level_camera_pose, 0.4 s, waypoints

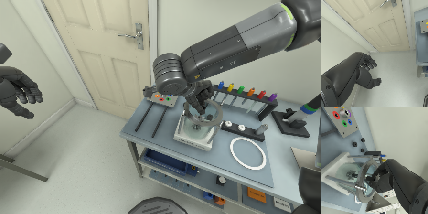R 159 330 296, 56 79 -25, 35 5 94, 3, tips 16 34 124, 16 59 125, 6 45 63, -10 43 56, -22 42 51. L -320 245 218, 0 100 0, 30 0 -95, 39, tips 15 -20 125, 21 -74 126, 4 -74 125, -12 -75 122, -27 -77 109. Base. Head -13 41. Camera 1302, 2 74 67, 100 -3 0
R540582324556579475535505594003t500500500i500500500m500500500r500500500l500500500 L420561305500600500530500405039t500500500i500500500m500500500r500500500l500500500 B500500500 E500500

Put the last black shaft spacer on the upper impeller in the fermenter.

R540583324542588480535505594000t502511497i501489496r500499500 L420561305500600500529500404040t500501500 E501500
